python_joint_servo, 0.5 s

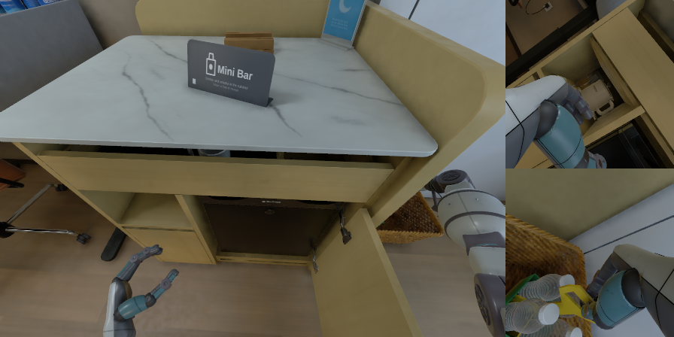R joints 73 38 -4 43 74 -55 -103, 865 -648 341, 34 -25 -91, 59 81 0, 0, tips 21 47 153, 28 65 155, 7 65 154. L joints -14 14 6 131 21 15 82, 428 253 553, 77 -64 0, -64 -77 0, 66, tips 22 -14 153, 30 -101 154, 6 -101 155. Torso joints 168. Base. Head 3 49. Camera 296 3 1099, 66 3 -75, 5 -100 0
right.servo_j([1.271, 0.656, -0.072, 0.751, 1.292, -0.963, -1.792])
right.gripper.move(0.000)
right.move_thumb(0.021, 0.047, 0.153)
right.move_index(0.028, 0.065, 0.155)
right.move_middle(0.007, 0.065, 0.154)
left.servo_j([-0.241, 0.243, 0.106, 2.282, 0.374, 0.263, 1.440])
left.gripper.move(0.066)
left.move_thumb(0.022, -0.014, 0.153)
left.move_index(0.030, -0.101, 0.154)
left.move_middle(0.006, -0.101, 0.155)
torso.move(0.168)
base.move(0.000, 0.000, 0.000)
head.move(0.052, 0.849)

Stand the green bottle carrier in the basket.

right.servo_j([1.308, 0.621, -0.065, 0.628, 1.306, -0.926, -1.900])
right.move_thumb(0.028, 0.076, 0.141)
right.move_index(0.029, 0.046, 0.147)
right.move_middle(0.007, 0.058, 0.151)
left.servo_j([-0.241, 0.245, 0.106, 2.281, 0.375, 0.266, 1.441])
left.gripper.move(0.067)
left.move_index(0.029, -0.102, 0.154)
